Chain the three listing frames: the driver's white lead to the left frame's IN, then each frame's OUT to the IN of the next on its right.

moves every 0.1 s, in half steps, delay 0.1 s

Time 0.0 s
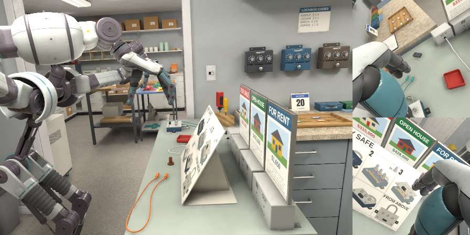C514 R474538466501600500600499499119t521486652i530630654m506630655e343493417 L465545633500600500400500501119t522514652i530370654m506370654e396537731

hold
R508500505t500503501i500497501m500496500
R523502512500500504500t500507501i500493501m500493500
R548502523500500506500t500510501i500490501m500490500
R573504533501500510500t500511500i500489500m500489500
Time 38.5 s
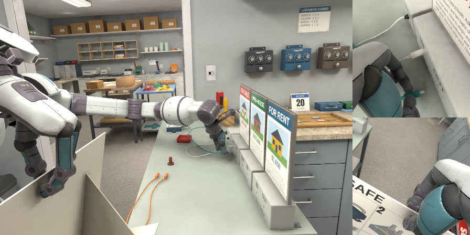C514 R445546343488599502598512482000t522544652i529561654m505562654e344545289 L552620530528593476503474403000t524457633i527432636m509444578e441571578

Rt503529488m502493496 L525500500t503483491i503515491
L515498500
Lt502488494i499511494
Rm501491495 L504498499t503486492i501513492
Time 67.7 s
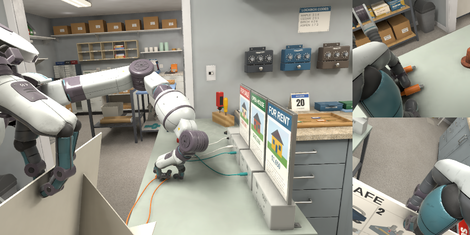C514 R445546343488599502598512482000t521544652i529560653m504562653e344545289 L486629493506595531599500483012t524464633i526419635m509445593e458523546

hold
Lt500497500i501505500
Li500505500
Lt500498500i500505500
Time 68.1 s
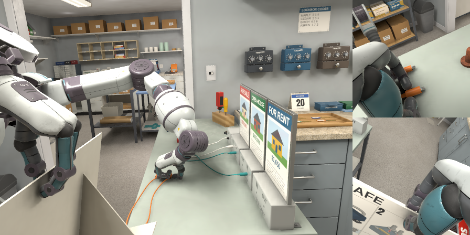C514 R445546343488599502598512482000t521544652i529560653m504562653e344545289 L486629493506595531598500482005t524460633i527425635m509445593e458523546

Lt500497500i500505500
Lt500496500i501505500
Lt500496500i500502500
L500502500t500497498i500503498m500500499
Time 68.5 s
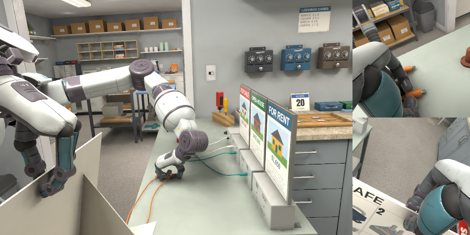C514 R445546343488599502598512482000t521544652i529560653m504562653e344545289 L486628493506595531598500483000t524458634i527430636m509445593e458523546

Lt501490494i502510493m500500496
Lt502483490i504517489
Lt503481490i504518489m500500496
Lt503481490i504519489m500500496
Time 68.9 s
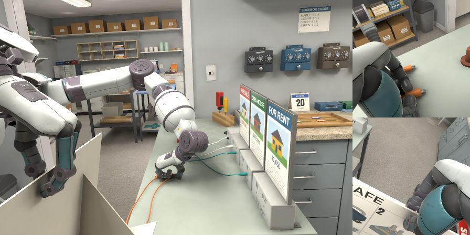C514 R445546343488599502598512482000t521544652i529560653m504562653e344545289 L486629493506595531598500483000t524456632i527431634m509445589e458523546

Lt502484493i503515492m500500496
L500498500t501488495i502512494m500500496
L502486500500506500500t501492497i502508496m500500496
L504472501499512498500m500500496
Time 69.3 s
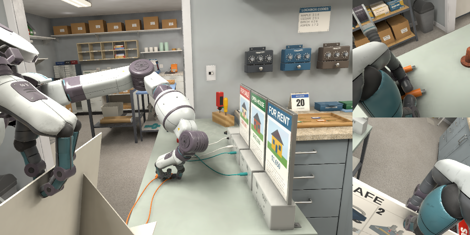C514 R445546343488599502598512482000t521544652i529560653m504562653e344545289 L486628493506595531598500482000t524456633i527431635m509445584e458523546

L514458503497522497500m500500496
L523450506495530495500
L536450505495536497500m500499497
L542456507495538497500
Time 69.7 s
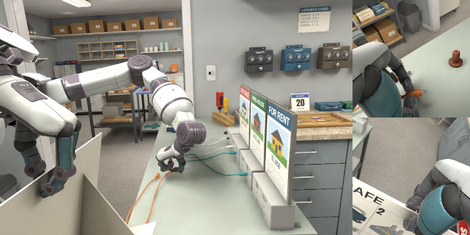C514 R445546343488599502598512482000t521544652i529560653m504562653e344545289 L490620494513595527594496466000t524457633i529431635m509445580e457518547

L549462509493538496500t502490495i501509495
L555466510493538496500t502488494i501511493e491468502
L557468510495538497500t502486493i501513492e492470500
L558468509495540497500t502484492i502515491
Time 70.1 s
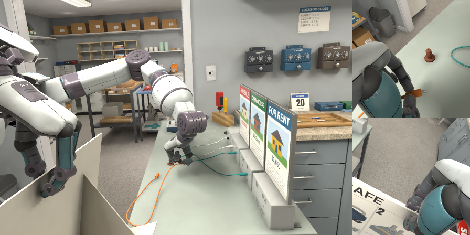C514 R445546343488599502598512482000t521544652i529560653m504562653e344545289 L500612495521596517582493443000t524457633i528431635m509444578e455512548

L558474509495540497500t503482491i504517490
L560476509495540495500t503480490i504518489
L560484509495538495500
L560492509495538495500
